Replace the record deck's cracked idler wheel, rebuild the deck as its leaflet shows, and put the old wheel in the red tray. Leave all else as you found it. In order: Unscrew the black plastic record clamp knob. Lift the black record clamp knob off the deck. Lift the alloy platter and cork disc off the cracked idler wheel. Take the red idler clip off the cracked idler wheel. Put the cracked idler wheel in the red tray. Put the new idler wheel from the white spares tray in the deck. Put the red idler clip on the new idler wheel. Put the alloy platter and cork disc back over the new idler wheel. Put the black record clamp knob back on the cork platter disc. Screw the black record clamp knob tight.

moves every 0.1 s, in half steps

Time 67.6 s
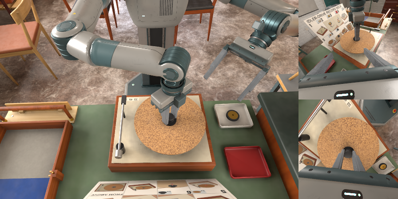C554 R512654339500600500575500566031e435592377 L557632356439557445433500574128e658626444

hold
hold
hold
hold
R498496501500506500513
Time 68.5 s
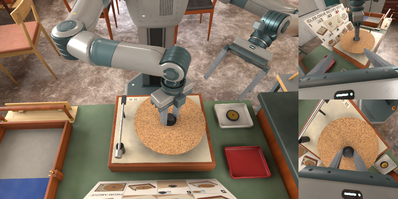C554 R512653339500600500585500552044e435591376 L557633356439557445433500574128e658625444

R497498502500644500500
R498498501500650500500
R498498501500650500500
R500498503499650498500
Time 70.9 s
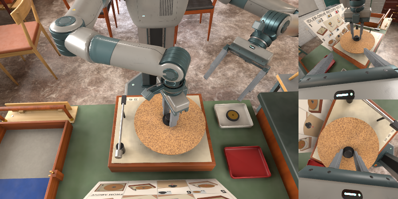C554 R512654339500600500470500595044e435588377 L557632356439557445433500574128e658626444

R498498504500560500500
hold
hold
R498498501
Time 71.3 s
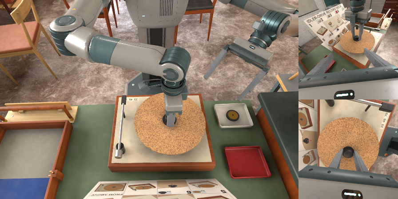C554 R512654339500600500496500600044e435588377 L557633356439557445433500574128e658626444

hold
R498498501500500500460
R498498501500500500460
R498498501500500500469
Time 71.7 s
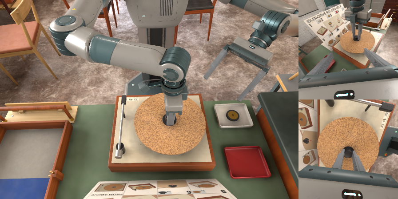C554 R512654339500600500496500600031e435588377 L557632356439557445433500574128e658626444

hold
R498498501500476500500
R498498501500430500500
R498496501500388500500
R498496501500362500500
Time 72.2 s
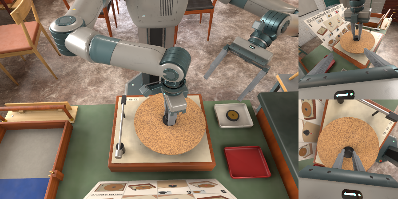C554 R512654339500600500468500595031e435588377 L557632356439557445433500574128e658626444

R498496501500354500500
R497496502500350500500
R497496502500348500500
R497496502500348500500
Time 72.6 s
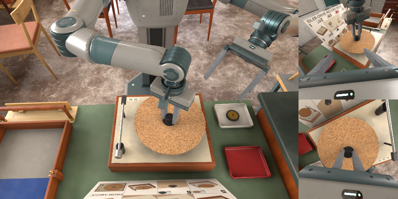C554 R512654339500600500409500542031e435589377 L557633356439557445433500574128e658626444

R497494502500348500500
R498494501500348500500
R498494501500348500500
R498494501500348500500
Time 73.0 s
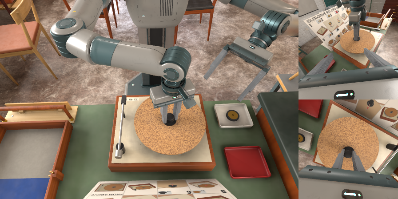C554 R512653339500600500408500461031e435590377 L557633356439557445433500574128e658626444

R497494502500350500500
R497494502500350500500
R497494502500348500500
R497492502500348500500
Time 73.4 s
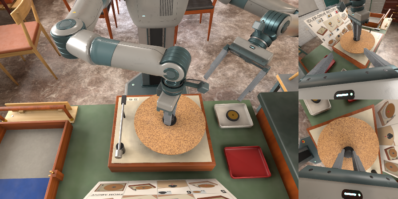C554 R512653339500600500467500406031e435590377 L557633356439557445433500574128e658626444

R497492502500348500500
R497492502500348500500
R497492502500348500500
R497492502500348500500
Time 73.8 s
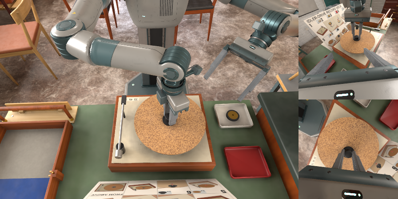C554 R512653339500600500548500412031e435591377 L557633356439557445433500574128e658626444

R498492501500350500500
R498492501500350500500
R498490501498348501500
R498490501498348501500
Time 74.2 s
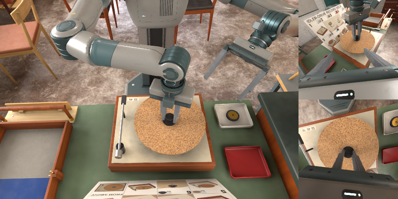C554 R512653339500600500597500476031e435591377 L557633356439557445433500574128e658626444

R498490501498348501500
R498490501498348501500
R498490501498374501500
R498490501498418501500
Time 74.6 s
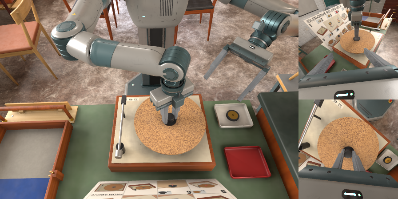C554 R512653339500600500584500554031e435592377 L557633356439557445433500574128e658626444

hold
hold
hold
hold
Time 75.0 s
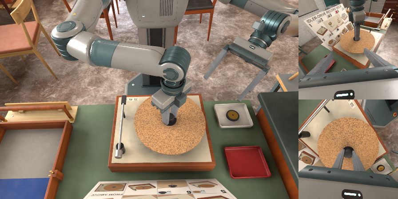C554 R512653339500600500573500568031e435592377 L557633356439557445433500574128e658626444

R498498504500500500500
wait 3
R498494501500506500513
R498492501500518500500
R497492500498556501500
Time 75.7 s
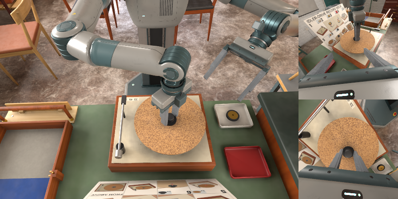C554 R512653339500600500575500566044e435592376 L557633356439557445433500574128e658626444

R497496502500598500500
R497498502500628500500
R497498502499644498500
R498498501499648498500
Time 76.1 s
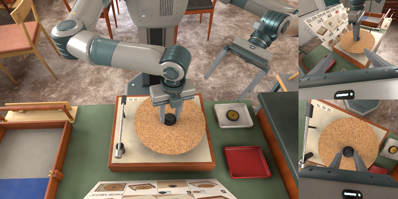C554 R512653339500600500599500512044e435591377 L557633356439557445433500574128e658626444

R498498501500650500500
R498498501500650500500
R497498502500650500500
R498498504499650498500
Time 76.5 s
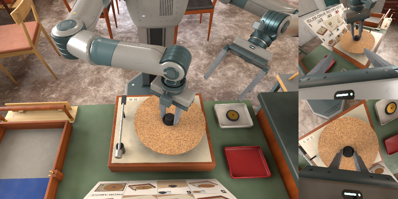C554 R512653339499600500576500435044e436591377 L557633356439557445433500574128e658626444

R498498504499650498500
R498498501499650498500
R498498501499650498500
R498498501500650500500
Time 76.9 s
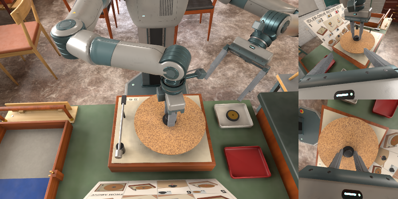C554 R512653339500600499504499400044e435591377 L557633356439557445433500574128e658626444

R498498504500650500500
R497498502500650500500
R497498502499650498500
R498498501499650498500
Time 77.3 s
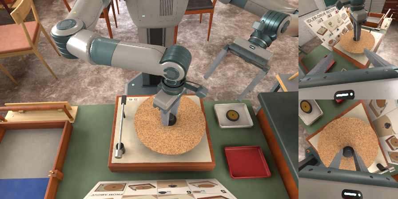C554 R512653339499600500429499429044e435590377 L557633356439557445433500574128e658626444

R498498501499650498500
R500498503499650498500
R500498503500650500500
R498498504500648500500
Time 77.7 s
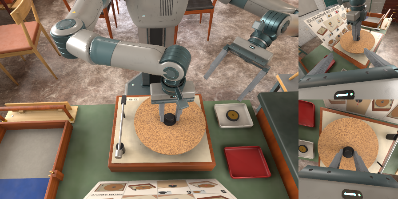C554 R512653339500600500400500504044e435590377 L557633356439557445433500574128e658626444

R497498502500648500500
R497498502499650498500
R498498501499650498500
R498498501499650498500
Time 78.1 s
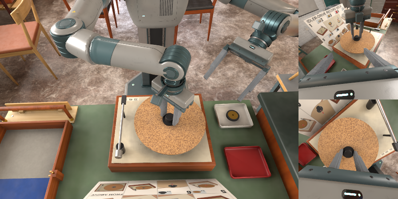C554 R512653339500600499435500576044e435590377 L557633356439557445433500574128e658626444

R498500501500642500500
R497500502500604500500
R498498504500560500500
R497498502
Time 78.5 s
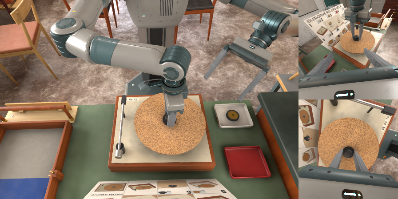C554 R512653339500600499493501600044e435590377 L557633356439557445433500574128e658626444

hold
R498498501
hold
R500498503500500500460
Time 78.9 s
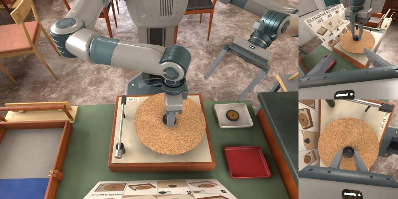C554 R512653339500600499496501600044e435589377 L557633356439557445433500574128e658626444

R500498503500500500460
R497498502500500500465
R498498501
R498498501500474500500
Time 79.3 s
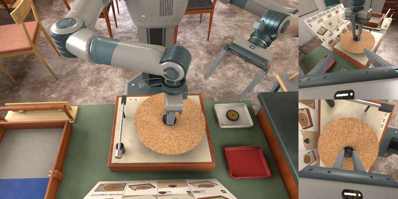C554 R512653339499600500496500600030e435589377 L557632356439557445433500574128e658626444

R498498501500430500500
R498498501500388500500
R498498501500364500500
R498498501500354500500
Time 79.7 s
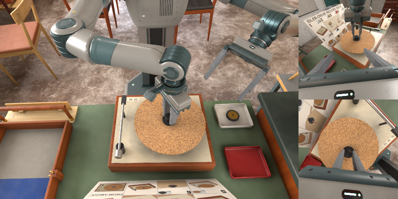C554 R512653339500600499442500581030e435590377 L557632356439557445433500574128e658626444

R498498501500350500500
R498496501500348500500
R497496502500348500500
R497496502500348500500
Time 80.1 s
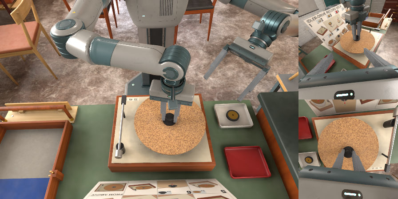C554 R512653339500600500401500512030e435591377 L557633356439557445433500574128e658626444

R497496502500348500500
R497496502500348500500
R497496502498348501500
R497496502498350501500
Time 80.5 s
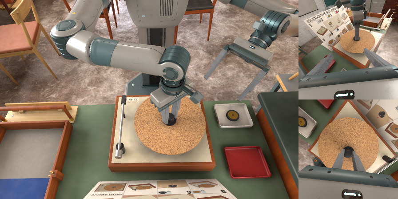C554 R512653339500600500425500434030e435591377 L557633356439557445433500574128e658626444

R497496502498350501500
R497496502498348501500
R497496502498348501500
R497496502498348501500
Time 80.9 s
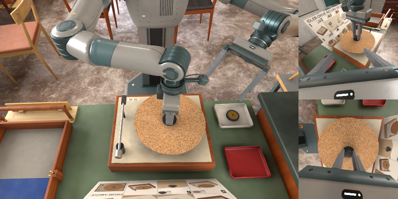C554 R512653339500600500498500400030e435591377 L557633356439557445433500574128e658626444

R497496502498348501500
R497496502498348501500
R498494501498348501500
R498494501500348500500
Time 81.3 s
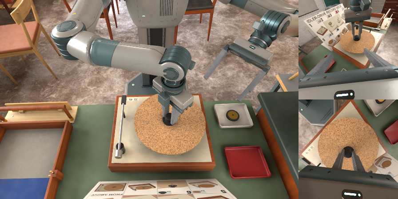C554 R512653339500600500573500431030e435592377 L557633356439557445433500574128e658626444

R498494501499350498500
R498494501499350498500
R498494501499348498500
R498494501499348498500
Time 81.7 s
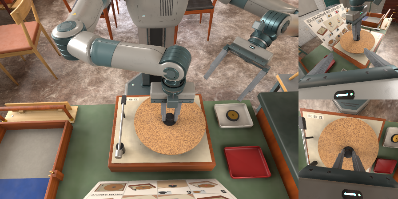C554 R512653339500600500600500508030e435592377 L557633356439557445433500574128e658626444

R498494501499348498500
R498494501499374498500
R498494501499418498500
hold
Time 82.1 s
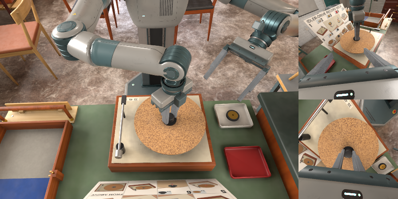C554 R512653339500600500575500566030e435592376 L557633356439557445433500574128e658626444

hold
hold
hold
R497498502500500500500
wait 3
R498496501500506500513
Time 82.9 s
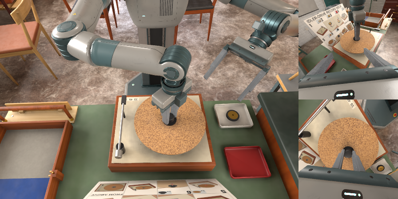C554 R512653339500600500573500568030e435592376 L557633356439557445433500574128e658626444

R498494501500518500500
R498494501499556498500
R500496503499596498500
R498498504500628500500
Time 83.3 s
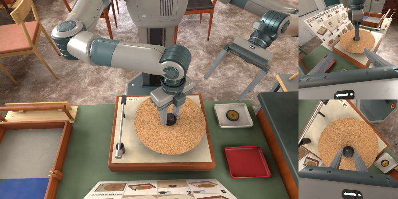C554 R512652339500600500587500549043e435592376 L557633356439557445433500574128e658626444

R497498502500644500500
R498500501502648499500
R498500501500650500500
R498500501500650500500
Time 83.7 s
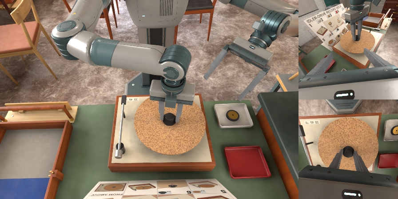C554 R512652339500600500596500472043e435592376 L557633356439557445433500574128e658626444

R498498504500650500500
R498498504499650498500
R498498504499650498500
R498498501500650500500
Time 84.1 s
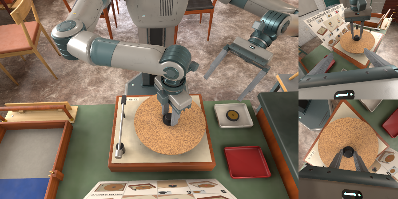C554 R512652339500600500544500410043e435592377 L557633356439557445433500574128e658626444

R498498501500650500500
R498498501500650500500
R498498501500650500500
R497498502500650500500
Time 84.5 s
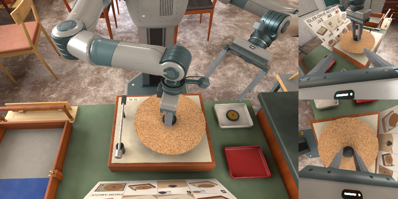C554 R512652339500600500464500407043e436591377 L557633356439557445433500574128e658626444

R497498502500650500500
R498498504500650500500
R500498503499650498500
R500498503500650500500
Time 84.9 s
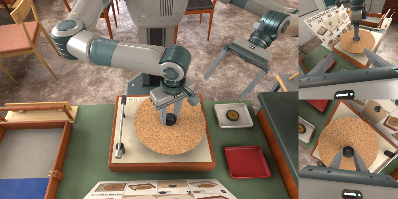C554 R512653339500600500407500463043e435591377 L557633356439557445433500574128e658626444

R498500501500650500500
R498500501500650500500
R498500501500650500500
R497498502500650500500
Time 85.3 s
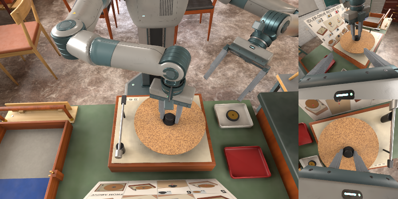C554 R512653339500600500410500543043e435591377 L557633356439557445433500574128e658626444

R497498502500650500500
R497498502500650500500
R497498502500642500500
R497498502500604500500
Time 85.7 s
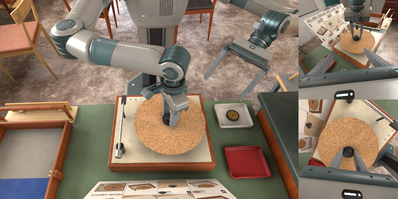C554 R512653339500600500470500595043e435591377 L557633356439557445433500574128e658626444

R498498501500560500500
hold
R500498503
hold
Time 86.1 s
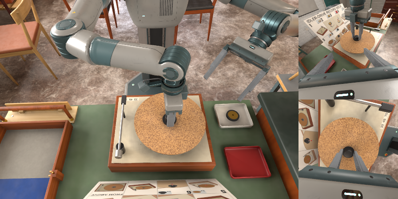C554 R512653339500600500496500600043e435591377 L557633356439557445433500574128e658626444

hold
hold
R497498502500500500460
R497498502500500500460
R497498502500500500468
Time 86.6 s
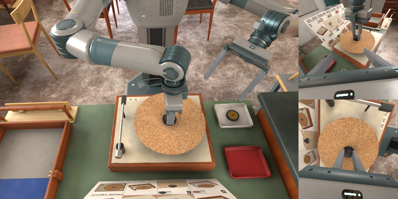C554 R512653339500600500496500600030e435591377 L557633356439557445433500574128e658626444

hold
R497498502500474500500
R498498501500430500500
R498496501500388500500
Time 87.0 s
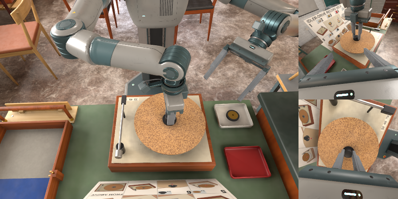C554 R512653339500600500484500599030e435591377 L557633356439557445433500574128e658626444

R498496501500364500500
R497496502500354500500
R497496502500350500500
R497496502500348500500
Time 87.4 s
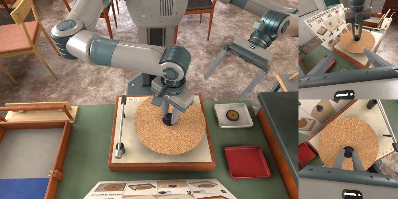C554 R512653339500600500420500560030e435591377 L557633356439557445433500574128e658626444

R497496502500348500500
R497496502500348500500
R498496501500348500500
R498496501500348500500
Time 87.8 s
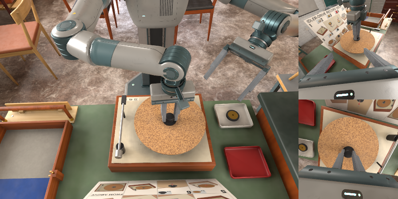C554 R512653339500600500402500481030e435591377 L557633356439557445433500574128e658626444

R498496501500348500500
R498494501499348498500
R498494501499350498500
R497494502499350498500
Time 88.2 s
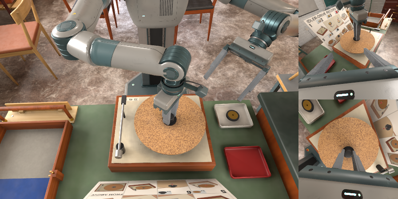C554 R512653339500600500448500414030e435592377 L557633356439557445433500574128e658626444

R497494502500348500500
R497494502500348500500
R497494502500348500500
R497494502500348500500
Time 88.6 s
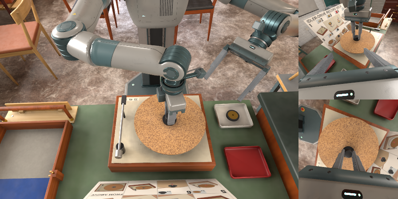C554 R512653339500600500529500404030e435592376 L557633356439557445433500574128e658626444

R497494502500348500500
R497494502500348500500
R497494502500348500500
R497494502500350500500
